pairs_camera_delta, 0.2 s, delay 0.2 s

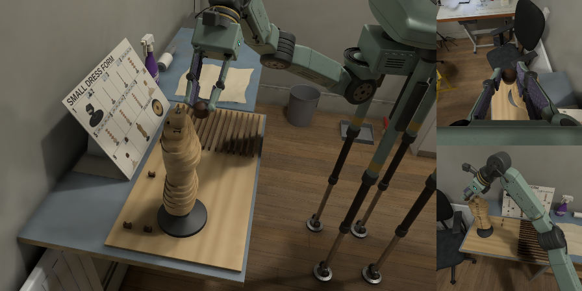R -30 -86 627, -24 97 -9, -95 -22 21, 29. Base. Camera 756, 4 -76 -65

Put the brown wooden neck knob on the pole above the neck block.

position x=-46 y=-19 z=+27 rotation rx=-0.6 ry=-3.0 rz=-1.8 grip=-29 | base forward=+0 left=+0 turn_left=+0.0
